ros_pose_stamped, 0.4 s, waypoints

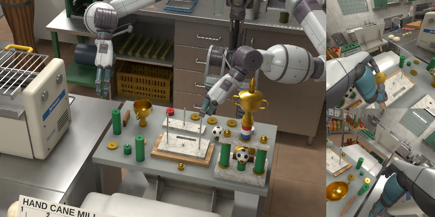R 648 -414 229, 0 -1 -100, 99 15 0, 119, tips 21 -14 152, 30 130 154, 6 130 155. L 697 -2 204, -9 -36 -93, -98 21 2, 23, tips 24 -28 133, 25 -88 135, 9 -55 83. Base. Camera 2157 236 1273, -78 -22 -58, -27 96 0
right_pose: {position: {x: 0.6485, y: -0.4142, z: 0.2286}, orientation: {x: 0.653, y: 0.758, z: -0.003, w: 0.003}}
right_gripper: {position: 0.1190}
right_thumb: {thumb_x: 0.0213, thumb_y: -0.0136, thumb_z: 0.1519}
right_index: {index_x: 0.0299, index_y: 0.1296, index_z: 0.1536}
right_middle: {middle_x: 0.0057, middle_y: 0.1303, middle_z: 0.1545}
left_pose: {position: {x: 0.6973, y: -0.0019, z: 0.2035}, orientation: {x: 0.617, y: -0.764, z: 0.114, w: 0.154}}
left_gripper: {position: 0.0227}
left_thumb: {thumb_x: 0.0245, thumb_y: -0.0281, thumb_z: 0.1334}
left_index: {index_x: 0.0252, index_y: -0.0878, index_z: 0.1348}
left_middle: {middle_x: 0.0086, middle_y: -0.0547, middle_z: 0.0830}
base: {forward: 0.0000, left: 0.0000, turn_left: 0.000}

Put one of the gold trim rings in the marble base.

right_pose: {position: {x: 0.6479, y: -0.4138, z: 0.2297}, orientation: {x: 0.653, y: 0.758, z: -0.001, w: 0.003}}
right_thumb: {thumb_x: 0.0212, thumb_y: -0.0135, thumb_z: 0.1519}
right_index: {index_x: 0.0300, index_y: 0.1295, index_z: 0.1536}
left_pose: {position: {x: 0.7186, y: -0.0152, z: 0.1937}, orientation: {x: 0.617, y: -0.763, z: 0.118, w: 0.150}}
left_gripper: {position: 0.0078}
left_thumb: {thumb_x: 0.0245, thumb_y: -0.0331, thumb_z: 0.1324}
left_index: {index_x: 0.0260, index_y: -0.0829, index_z: 0.1338}
left_middle: {middle_x: 0.0086, middle_y: -0.0560, middle_z: 0.0793}
base: {forward: -0.0003, left: 0.0001, turn_left: 0.000}
